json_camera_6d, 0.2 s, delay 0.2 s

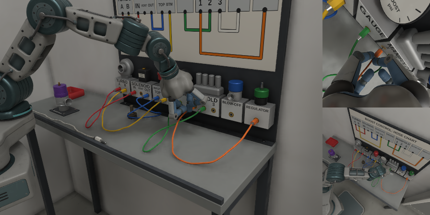R 94 5 912, 42 67 61, 77 9 -63, 21, tips 0 -20 162, -2 0 152, 0 20 124, -21 0 124. Base. Camera 431, -5 -93 -36
{"arm": {"position": [0.094, 0.005, 0.912], "rotation": [0.479, -0.734, 0.481, 0.770, 0.089, -0.631], "gripper": 0.021, "thumb": [0.000, -0.020, 0.162], "index": [-0.002, 0.000, 0.152], "middle": [0.000, 0.020, 0.124], "ring": [-0.021, 0.000, 0.124]}, "base": [0.000, 0.000, 0.000]}

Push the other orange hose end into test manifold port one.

{"arm": {"position": [0.109, -0.004, 0.928], "rotation": [0.473, -0.742, 0.475, 0.769, 0.084, -0.634], "gripper": 0.006, "thumb": [0.000, 0.006, 0.148], "index": [0.005, 0.000, 0.153], "middle": [0.000, 0.021, 0.125], "ring": [-0.020, 0.000, 0.124]}, "base": [0.000, 0.000, 0.000]}
